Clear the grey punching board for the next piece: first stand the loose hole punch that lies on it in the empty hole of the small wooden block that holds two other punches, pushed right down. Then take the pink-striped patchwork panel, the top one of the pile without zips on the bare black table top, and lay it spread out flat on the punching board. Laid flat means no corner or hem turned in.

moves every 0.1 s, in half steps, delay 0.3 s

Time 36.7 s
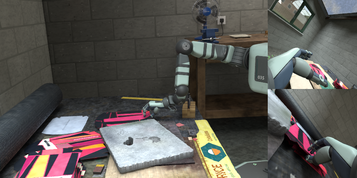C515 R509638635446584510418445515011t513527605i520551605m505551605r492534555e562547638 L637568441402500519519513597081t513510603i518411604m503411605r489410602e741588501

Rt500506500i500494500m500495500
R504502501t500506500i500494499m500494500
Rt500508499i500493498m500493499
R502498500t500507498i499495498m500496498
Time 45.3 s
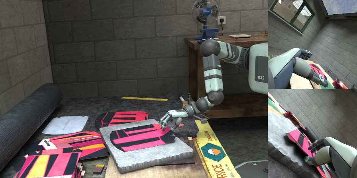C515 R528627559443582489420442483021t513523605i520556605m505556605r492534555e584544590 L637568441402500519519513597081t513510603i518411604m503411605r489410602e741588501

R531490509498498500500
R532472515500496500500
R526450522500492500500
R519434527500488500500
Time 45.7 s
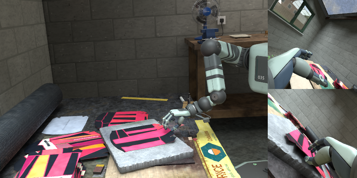C515 R531626560444582488420442484021t513523605i520556605m505556605r492534555e584543590 L637568441402500519519513597081t513510603i518411604m503411605r489410602e741588501

R514426528500486500500
R511432525500486500500
R508446520498490500500
R503466513500494500500
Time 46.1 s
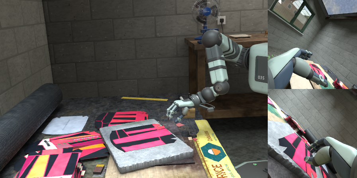C515 R536615564445582484421443478021t513523605i520556605m505556605r492534555e586533593 L637568441402500519519513597081t513510603i518411604m503411605r489410602e741588501

hold
R502498502
R502500502
hold
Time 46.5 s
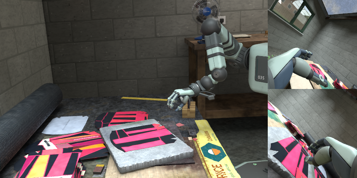C515 R538605567446582481423442473021t513523605i520556605m505556605r492534555e587521603 L637568441402500519519513597081t513510603i518411604m503411605r489410602e741588501

hold
hold
hold
hold
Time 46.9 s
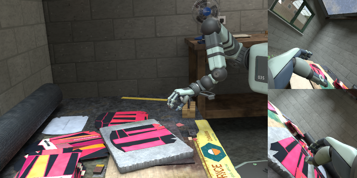C515 R538605567446582481423442473021t513523605i520556605m505556605r492534555e588520603 L637568441402500519519513597081t513510603i518411604m503411605r489410602e741588501

hold
hold
hold
hold
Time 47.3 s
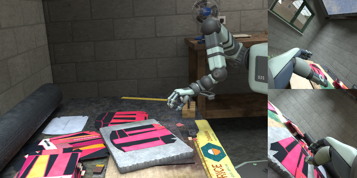C515 R538605568446582481423442473021t513523605i520556605m505556605r492534555e588520603 L637568441402500519519513597081t513510603i518411604m503411605r489410602e741588501

hold
hold
hold
hold
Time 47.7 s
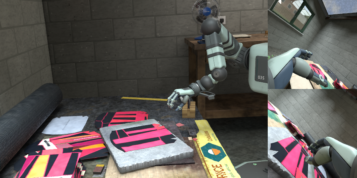C515 R538605568446582481423442473021t513523605i520556605m505556605r492534555e588520603 L637568441402500519519513597081t513510603i518411604m503411605r489410602e741588501

done
